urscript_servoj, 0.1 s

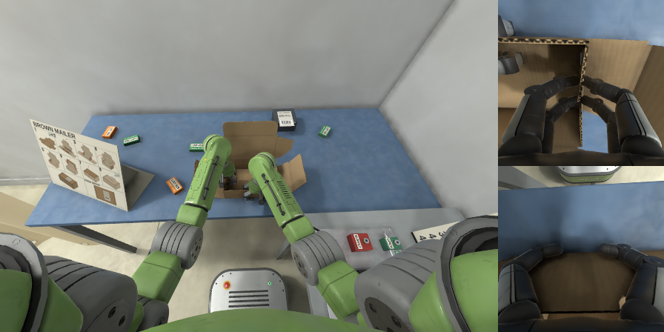R joints -20 -20 69 42 34 -109 -34, 459 -59 0, 2 0 -100, 1 100 0, 47, tips 19 -32 133, 18 31 131, -18 31 130, -18 -31 131. L joints -14 -9 62 44 37 -114 -38, 521 88 41, 7 -1 -100, 1 100 -1, 0, tips 17 6 143, 18 -9 140, -18 -7 143, -18 7 143. Torso joints 740. Base. Head -2 56. Camera 101 -2 775, 56 -2 -83, -3 -100 0
servoj([-0.3551, -0.3473, 1.2007, 0.7281, 0.6005, -1.8991, -0.5940]) # right
rq_move(160) # right
set_thumb([0.019, -0.032, 0.133]) # right
set_index([0.018, 0.031, 0.131]) # right
set_middle([-0.018, 0.031, 0.130]) # right
set_ring([-0.018, -0.031, 0.131]) # right
servoj([-0.2501, -0.1567, 1.0821, 0.7764, 0.6486, -1.9979, -0.6692]) # left
rq_move(255) # left
set_thumb([0.017, 0.006, 0.143]) # left
set_index([0.018, -0.009, 0.140]) # left
set_middle([-0.018, -0.007, 0.143]) # left
set_ring([-0.018, 0.007, 0.143]) # left
set_torso([0.740])
set_base([0.000, 0.000, 0.0000])
set_head([-0.0326, 0.9780])

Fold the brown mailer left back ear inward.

servoj([-0.3520, -0.3206, 1.1769, 0.7005, 0.6036, -1.8953, -0.5952]) # right
set_middle([-0.018, 0.039, 0.135]) # right
set_ring([-0.018, -0.032, 0.133]) # right
servoj([-0.2496, -0.1532, 1.0795, 0.7729, 0.6503, -1.9990, -0.6696]) # left
set_thumb([0.018, -0.006, 0.139]) # left
set_index([0.018, -0.003, 0.137]) # left
set_middle([-0.018, 0.004, 0.137]) # left
set_ring([-0.018, -0.003, 0.138]) # left
set_base([0.000, 0.000, 0.0002])
